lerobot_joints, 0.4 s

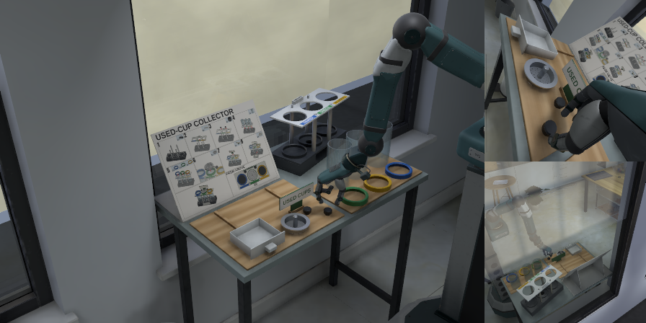R joints 55 52 122 -30 0, 344 -387 61, 0 0 -100, 57 -82 0, 21, tips 15 21 124, 15 72 125, 6 43 74. Torso joints 734. Base. Camera 1557 540 1077, -58 -64 -50, -73 68 -3
{"j1.pos": 55.5, "j2.pos": 51.9, "j3.pos": 121.7, "j4.pos": -30.4, "j5.pos": 0.0, "grip.pos": 22, "thumb_x.pos": 15.0, "thumb_y.pos": 21.4, "thumb_z.pos": 124.2, "index_x.pos": 15.5, "index_y.pos": 71.7, "index_z.pos": 125.4, "middle_x.pos": 6.2, "middle_y.pos": 43.4, "middle_z.pos": 74.0, "t1.pos": 733.9, "forward.pos": 0.0, "left.pos": 0.0, "turn_left.pos": 0.0}

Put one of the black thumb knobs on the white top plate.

{"j1.pos": 55.3, "j2.pos": 56.3, "j3.pos": 118.9, "j4.pos": -32.0, "j5.pos": 0.1, "grip.pos": 22, "thumb_x.pos": 14.7, "thumb_y.pos": 20.9, "thumb_z.pos": 124.3, "index_x.pos": 15.4, "index_y.pos": 71.9, "index_z.pos": 125.4, "middle_x.pos": 6.2, "middle_y.pos": 43.4, "middle_z.pos": 74.1, "t1.pos": 733.8, "forward.pos": -0.2, "left.pos": 0.0, "turn_left.pos": 0.0}
